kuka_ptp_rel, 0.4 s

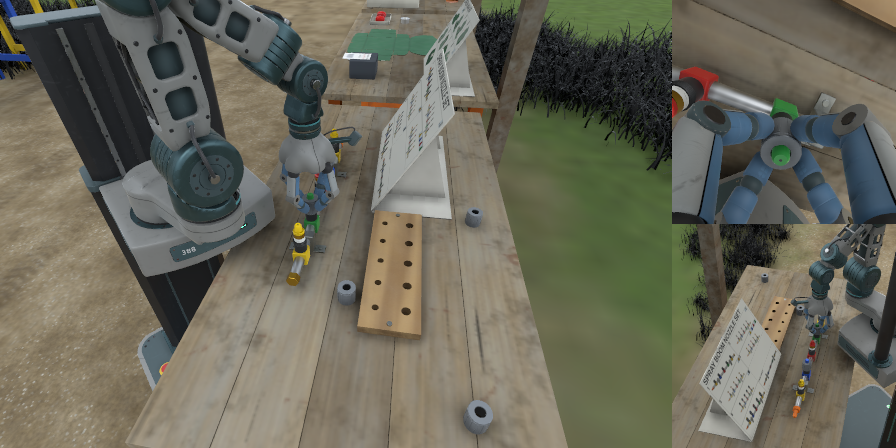R joints -12 -79 -12 148 0 44 161, 220 243 96, 0 0 -100, 34 -94 0, 27, tips 0 -25 156, 21 0 157, 0 21 157, -25 0 156. Torso joints 582. Base. Camera 776 -108 588, -61 46 -65, 61 79 -2

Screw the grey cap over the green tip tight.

PTP_REL {A1 -0.01, A2 0.02, A3 0.05, A4 0.00, A5 0.00, A6 -0.04, A7 -0.02}
GRIP(29.8)
SET_thumb({thumb_x -1.0, thumb_y -13.2, thumb_z 4.6})
SET_index({index_x 20.3, index_y 0.0, index_z 9.2})
SET_middle({middle_x -4.0, middle_y 24.4, middle_z 12.1})
SET_ring({ring_x -21.1, ring_y 0.0, ring_z 9.8})
